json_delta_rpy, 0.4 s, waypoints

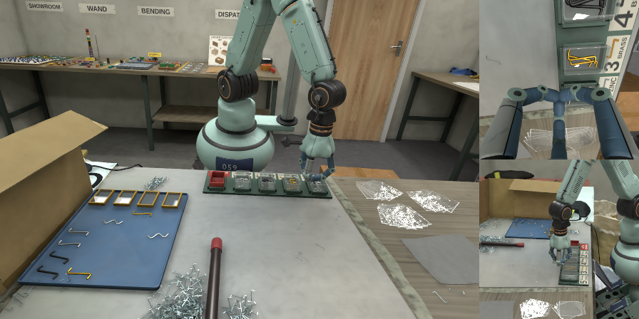R 294 231 64, 0 -1 -100, -84 55 0, 1, tips 0 -8 133, 7 3 133, -9 5 133. Base. Camera 1017 14 488, -89 1 -45, -1 100 4

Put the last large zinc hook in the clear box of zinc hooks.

{"arm": {"position": {"x": -50.6, "y": 29.5, "z": -20.8}, "rotation": {"roll": 0.5, "pitch": 0.2, "yaw": 9.4}, "grip": 0.00, "thumb": {"thumb_x": 0.0, "thumb_y": 5.3, "thumb_z": -3.7}, "index": {"index_x": -8.0, "index_y": -3.9, "index_z": -6.0}, "middle": {"middle_x": 8.4, "middle_y": -4.5, "middle_z": -5.6}}}
